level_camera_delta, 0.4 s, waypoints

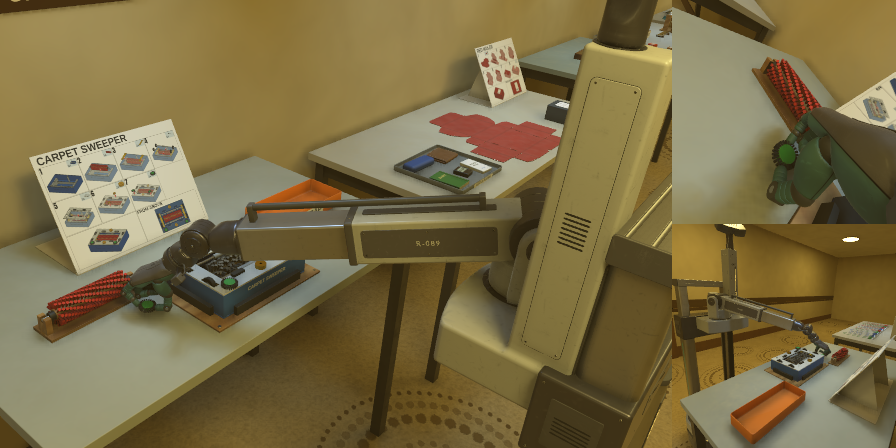R -357 904 1206, -5 100 0, -99 -5 15, 13, tips 15 23 105, 17 71 105, 7 32 70, -8 28 64, -17 31 56. Base. Camera 912, 4 48 88, 100 -8 0

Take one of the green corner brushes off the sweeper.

R500514500500500500487t500501499i500499499m500500500l500500502 B500500500
